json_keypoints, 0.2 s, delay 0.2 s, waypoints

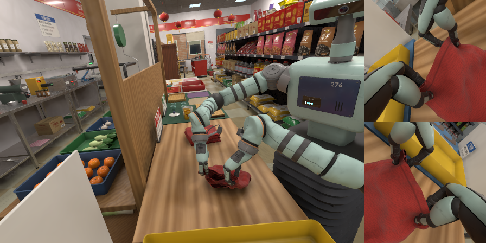R 556 -132 900, -9 -5 -99, 61 79 -9, 1, tips 12 29 106, 19 42 106, 3 43 106. L 504 -37 906, -8 -4 -100, -100 0 8, 1, tips 11 -34 102, 14 -48 105, 3 -47 104. Base. Camera 842 330 1333, -39 -84 -37, -89 45 -10
{"right": {"points": [566.6, -125.7, 1019.4, 549.6, -140.3, 901.0, 562.5, -123.5, 899.0], "thumb": [11.7, 28.8, 105.8], "index": [19.0, 42.4, 105.6], "middle": [2.9, 43.0, 105.9]}, "left": {"points": [513.6, -31.7, 1025.7, 493.6, -36.6, 907.1, 514.4, -36.6, 905.4], "thumb": [11.2, -34.3, 102.4], "index": [14.1, -48.3, 104.9], "middle": [2.7, -47.3, 103.7]}, "base": [0.0, 0.0, 0.000]}

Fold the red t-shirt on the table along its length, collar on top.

{"right": {"points": [545.9, -143.3, 1048.8, 534.0, -154.1, 929.5, 546.5, -138.5, 928.5], "thumb": [14.2, 48.5, 98.9], "index": [16.9, 32.5, 101.3], "middle": [3.6, 36.8, 102.8]}, "left": {"points": [500.3, -36.1, 1048.5, 478.6, -41.8, 930.2, 498.5, -41.5, 928.2], "thumb": [16.0, -54.1, 93.1], "index": [16.3, -31.6, 97.7], "middle": [3.9, -42.5, 101.2]}, "base": [-0.2, 0.0, 0.000]}
